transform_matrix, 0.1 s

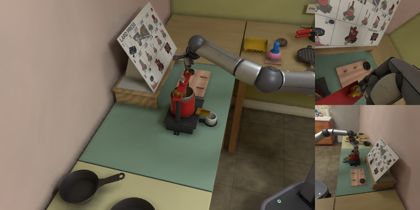R 422 -558 206, 1 -1 -100, -35 -94 0, 0, tips 18 37 68, 14 43 105, 5 36 62, -8 34 55. Base. Camera 1021 376 943, -33 -69 -65, -88 46 -5
matrix: 0.938 -0.346 0.007 0.422 -0.346 -0.938 -0.008 -0.558 0.009 0.005 -1.000 0.206; gripper: 0.000; thumb: 0.018 0.037 0.068; index: 0.014 0.043 0.105; middle: 0.005 0.036 0.062; ring: -0.008 0.034 0.055
base: 0.000 0.000 0.000

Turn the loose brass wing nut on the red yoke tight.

matrix: 0.841 -0.541 0.000 0.413 -0.541 -0.841 0.000 -0.552 0.000 0.000 -1.000 0.205; thumb: 0.018 0.037 0.069; index: 0.014 0.044 0.106; ring: -0.009 0.034 0.055
